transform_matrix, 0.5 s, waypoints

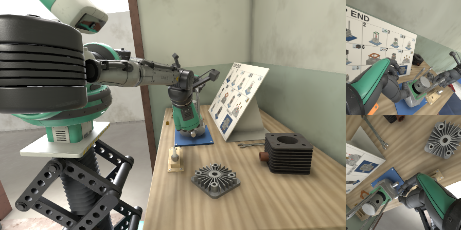R 402 -11 119, -13 92 -37, 28 -33 -90, 4, tips 15 37 124, 24 57 126, 6 55 125, -10 41 61, -22 40 55. L 443 228 174, -14 -87 -47, -99 16 -1, 13, tips 17 -27 106, 17 -67 108, 6 -44 74, -10 -40 66, -22 -39 59. Base. Camera 387 -666 347, -5 95 -30, 100 2 -9
right matrix: 0.950 0.284 -0.133 0.402 0.226 -0.326 0.918 -0.011 0.218 -0.902 -0.373 0.119; gripper: 0.004; thumb: 0.015 0.037 0.124; index: 0.024 0.057 0.126; middle: 0.006 0.055 0.125; ring: -0.010 0.041 0.061; little: -0.022 0.040 0.055
left matrix: -0.081 -0.987 -0.139 0.443 -0.458 0.161 -0.874 0.228 0.885 -0.007 -0.465 0.174; gripper: 0.013; thumb: 0.017 -0.027 0.106; index: 0.017 -0.067 0.108; middle: 0.006 -0.044 0.074; ring: -0.010 -0.040 0.066; little: -0.022 -0.039 0.059
base: 0.000 0.000 0.000

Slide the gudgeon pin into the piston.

right matrix: 0.994 0.104 -0.016 0.413 0.023 -0.067 0.997 -0.001 0.103 -0.992 -0.069 0.125; gripper: 0.000; thumb: 0.017 0.039 0.124; index: 0.023 0.052 0.125; middle: 0.006 0.056 0.124; ring: -0.010 0.041 0.062; little: -0.022 0.039 0.056
left matrix: -0.080 -0.987 -0.139 0.443 -0.458 0.161 -0.874 0.228 0.885 -0.006 -0.465 0.173; thumb: 0.018 -0.027 0.106; index: 0.018 -0.067 0.108; little: -0.022 -0.039 0.058
